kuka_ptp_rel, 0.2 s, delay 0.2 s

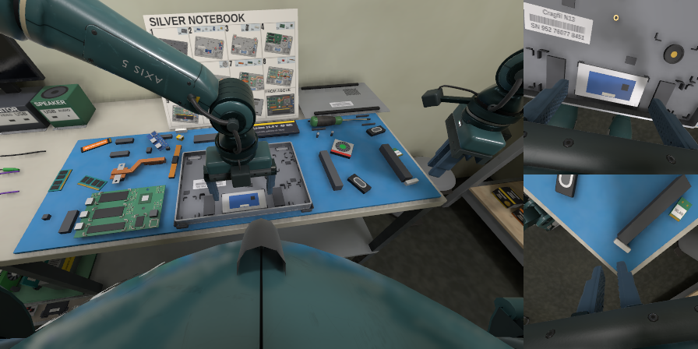R joints 99 77 -99 111 -88 90 -32, 398 -372 99, 0 0 -100, 92 -39 0, 17. L joints 121 13 -127 114 -70 54 93, 363 40 60, 0 0 -100, 14 -99 0, 105. Torso joints 370. Base. Head 0 52. Camera 105 0 442, 62 0 -78, 0 -100 0

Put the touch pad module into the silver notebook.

R: PTP_REL {A1 -0.01, A2 -0.03, A3 -0.01, A4 -0.05, A5 0.01, A6 -0.01, A7 -0.02}
L: PTP_REL {A1 -0.85, A2 -0.48, A3 -0.68, A4 -0.16, A5 -1.02, A6 -0.85, A7 0.57}
L: GRIP(106.9)
